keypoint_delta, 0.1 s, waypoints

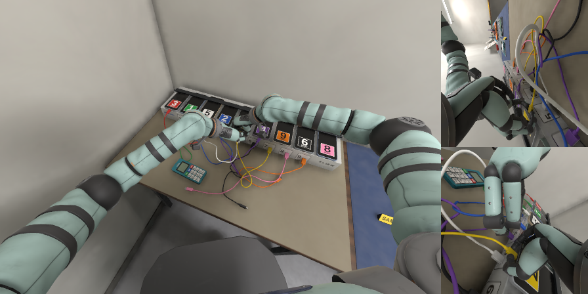R 88 508 430, 3 100 5, -90 0 44, 5, tips 14 24 91, 16 47 93, 6 37 53. L 67 466 391, 30 69 65, -93 5 37, 12, tips 14 -23 90, 14 -58 91, 6 -37 62. Base. Head -9 46. Camera 1332, 2 82 58, 100 -2 0

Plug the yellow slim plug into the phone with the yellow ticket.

R500500500504501499495501503t500496500i499505499m500500500 L500480500496500502504500498t500500500i500501500m500500500 B500500500 E500499
